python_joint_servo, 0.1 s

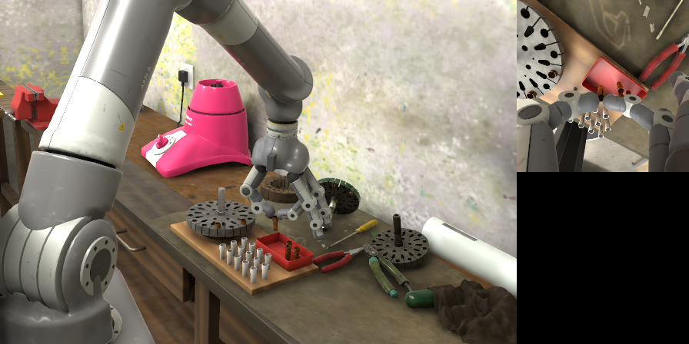R joints -45 29 -13 98 -9 63 56, 523 316 94, 0 0 -100, 71 -71 0, 4, tips 0 -17 159, 30 97 175, 0 10 160, -30 97 175. Torso joints 630. Camera -4 -672 611, 41 84 -35, 91 -42 5
arm.servo_j([-0.777, 0.513, -0.232, 1.708, -0.153, 1.093, 0.981])
arm.gripper.move(0.004)
arm.move_thumb(0.000, -0.017, 0.159)
arm.move_index(0.030, 0.097, 0.175)
arm.move_middle(0.000, 0.010, 0.160)
arm.move_ring(-0.030, 0.097, 0.175)
torso.move(0.630)

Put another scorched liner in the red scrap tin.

arm.servo_j([-0.750, 0.524, -0.232, 1.760, -0.127, 1.024, 0.967])
arm.gripper.move(0.000)
arm.move_thumb(0.000, -0.013, 0.157)
arm.move_index(0.030, 0.098, 0.175)
arm.move_middle(0.000, 0.004, 0.157)
arm.move_ring(-0.030, 0.098, 0.175)
